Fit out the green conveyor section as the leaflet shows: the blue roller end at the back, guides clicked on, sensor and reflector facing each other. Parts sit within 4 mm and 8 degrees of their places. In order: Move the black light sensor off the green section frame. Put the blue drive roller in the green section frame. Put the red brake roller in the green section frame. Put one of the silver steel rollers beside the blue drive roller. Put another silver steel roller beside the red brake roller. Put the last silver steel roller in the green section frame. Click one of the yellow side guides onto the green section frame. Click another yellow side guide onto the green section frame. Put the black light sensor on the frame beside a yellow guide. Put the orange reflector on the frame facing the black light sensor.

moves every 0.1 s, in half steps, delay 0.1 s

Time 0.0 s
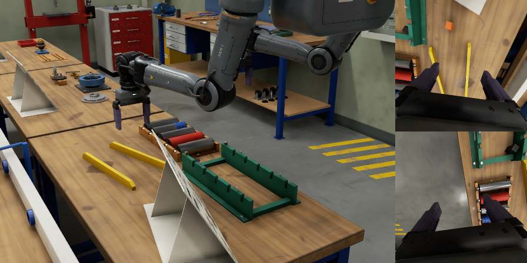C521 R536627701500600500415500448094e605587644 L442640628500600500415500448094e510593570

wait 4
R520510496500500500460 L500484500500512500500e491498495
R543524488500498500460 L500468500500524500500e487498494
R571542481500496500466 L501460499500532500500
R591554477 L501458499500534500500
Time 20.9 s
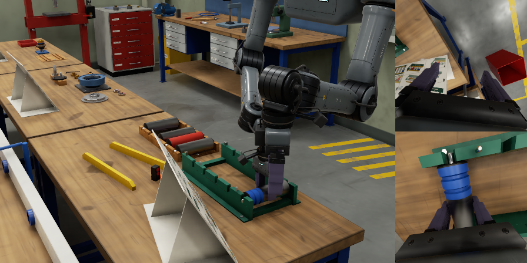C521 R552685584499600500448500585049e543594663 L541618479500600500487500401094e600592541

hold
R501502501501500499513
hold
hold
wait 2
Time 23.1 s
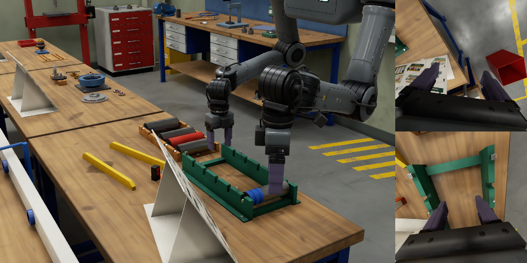C521 R513669653500600500593500536062e587592692 L541618479500600500487500401094e600592541

R434498613501582501500
R436500612500584500500
R436500612500584500500
R437502610501582501500
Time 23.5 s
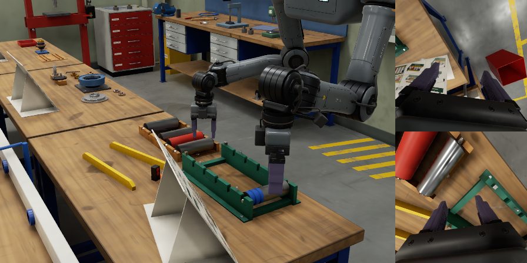C521 R500669678500600499596500473062e584595676 L541618479500600500487500401094e600592541

R436504612503582500500
R437510608501580499500
R439516599501574501500
R457524571501554501500
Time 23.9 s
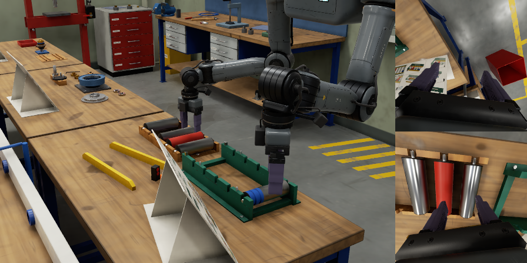C521 R485672704500600500560500420062e568597676 L541618479500600500487500401094e600592541

R475528539501530501500
R486518512501512501500
hold
R497500500
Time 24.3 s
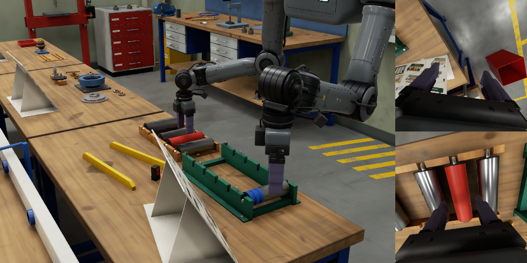C521 R483675707500600500553500415062e564597679 L541618479500600500487500401094e600592541

R500500500500500500500
R500504500
R499518499e497502497
R499532501e493500505
R500546500
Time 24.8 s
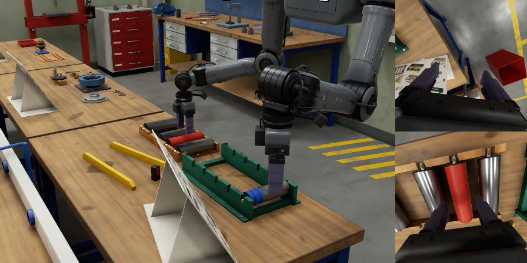C521 R483679707500600500552500415062e563597679 L541618479500600500487500401094e600592541

R500554503
R501550501
R500536500
R500518500
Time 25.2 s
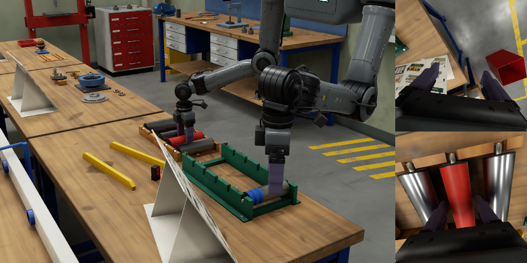C521 R483689708500600500552500415062e560597683 L541618479500600500487500401094e600592541

R500504500
hold
R500500500500502500476
hold
hold
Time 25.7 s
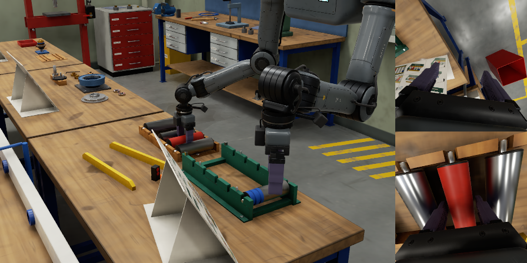C521 R483690708500600500552500414062e560597683 L541618479500600500487500401094e600592541

hold
hold
hold
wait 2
R499478499
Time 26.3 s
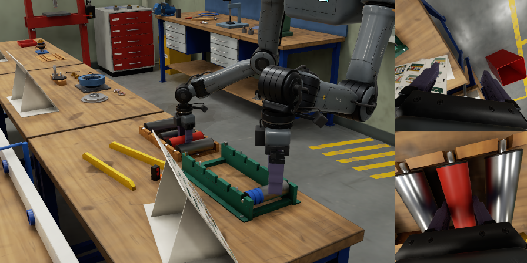C521 R483690708500600500552500414049e560597683 L541618479500600500487500401094e600592541

R500450497
R502418491
R512400478
R527414446
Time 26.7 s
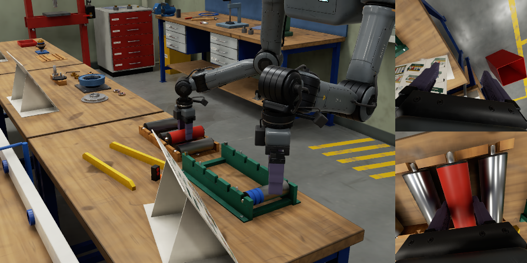C521 R484674705500600500552500414049e566597677 L541618479500600500487500401094e600592541

R543442415
R555468396
R556484391
R554494390
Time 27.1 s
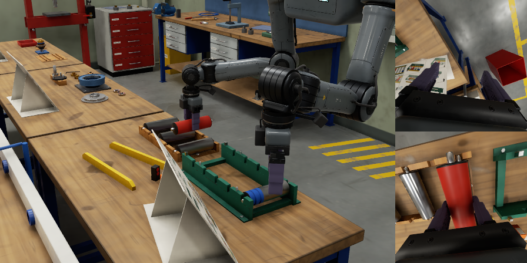C521 R495666684500600501552500414049e582595671 L541618479500600500487500401094e600592541

R556496388
R556498388
R554498390
R554500387
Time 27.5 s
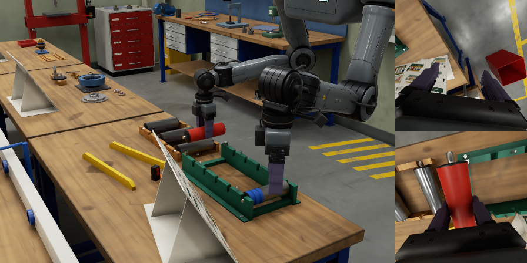C521 R507666663500600501552500414049e594592680 L541618479500600500487500401094e600592541

R556506388
R555514396
R548522406
R534528433
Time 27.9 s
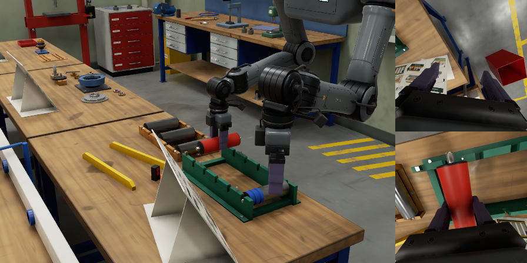C521 R519669640500600501552500414049e589591691 L541618479500600500487500401094e600592541

R518528462
R505516486
R500504497
hold
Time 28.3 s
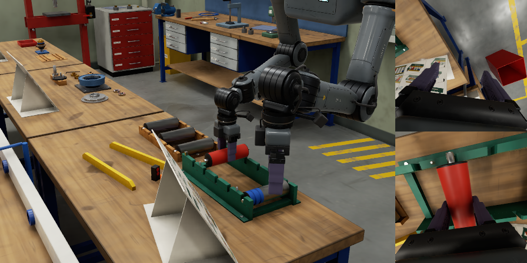C521 R523674632500600500552500414049e586592691 L541618479500600500487500401094e600592541

hold
R500514500
R500532500500498500500
R499538499
